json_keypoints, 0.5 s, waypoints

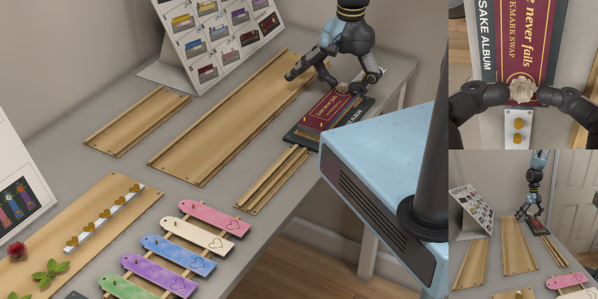R 540 -63 46, 0 0 -100, 84 54 0, 28, tips 0 -27 158, 30 120 162, 0 25 161, -30 123 158. Camera -551 719 853, 73 -33 -60, -41 -91 -1
{"arm": {"points": [540.9, -62.8, 166.2, 520.0, -76.0, 46.3, 560.6, -49.7, 46.1], "thumb": [0.0, -27.2, 158.0], "index": [30.3, 119.6, 161.6], "middle": [0.0, 24.5, 160.6], "ring": [-30.3, 123.1, 158.2]}}

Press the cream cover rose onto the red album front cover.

{"arm": {"points": [539.3, -62.2, 177.1, 519.3, -74.7, 57.2, 558.1, -49.7, 57.0], "thumb": [0.0, -25.2, 158.0], "index": [30.3, 124.6, 156.6], "middle": [0.0, 22.5, 160.6], "ring": [-30.3, 124.4, 157.1]}}
